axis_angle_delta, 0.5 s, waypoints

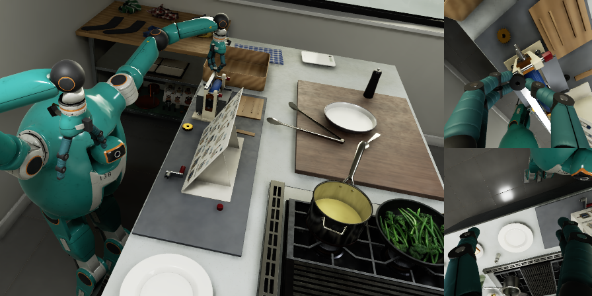R 278 -264 405, 0 0 -100, 0 100 0, 126, tips 0 -75 146, 12 74 147, -12 74 147. L 193 752 210, -1 0 -100, 93 -38 -1, 16, tips 0 18 145, 12 -16 146, -12 -14 146. Base. Camera 870 -828 1078, -27 73 -62, 90 42 10

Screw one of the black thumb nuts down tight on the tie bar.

right position: -0.1 -0.1 0.0
left position: -0.3 0.0 0.1; rotation: -0.01 0.01 -1.00 62.2; gripper: 0.2; thumb: 0.0 -1.8 -0.8; index: 0.0 1.1 -0.5; middle: 0.0 1.0 -0.4
base: 0.0 0.0 0.0
